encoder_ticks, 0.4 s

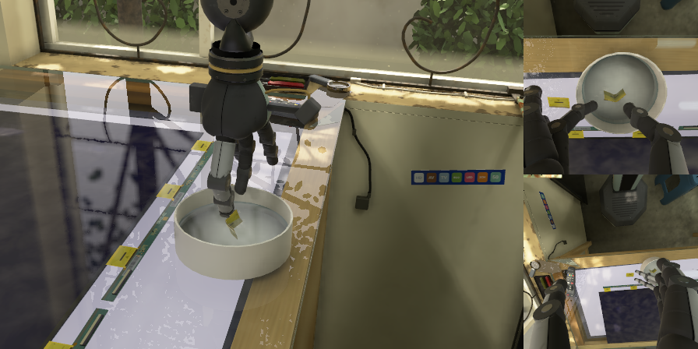R joints -15 146 61 116 -84 61 70, 369 -181 353, 0 1 -100, 0 100 1, 126, tips 0 -75 145, 23 74 147, 0 74 147, -23 74 147. L joints 116 12 -116 94 -67 23 77, 531 35 65, 0 0 -100, 8 100 0, 37, tips 0 28 145, 23 -97 134, 0 -27 146, -23 -96 135. Torso joints 706. Camera 388 626 400, 16 -88 -45, -98 -20 4
1877,3714,2745,3371,1096,2740,2842,126,0,-75,145,23,74,147,0,74,147,-23,74,147,3362,2180,727,3122,1283,2311,2927,37,0,28,145,23,-97,134,0,-27,146,-23,-96,135,706

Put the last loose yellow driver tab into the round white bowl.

1878,3716,2744,3368,1094,2742,2838,126,0,-75,145,23,74,147,0,74,147,-23,74,147,3373,2038,735,2961,1266,2392,2933,43,0,31,145,23,-102,129,0,-30,146,-23,-102,130,704
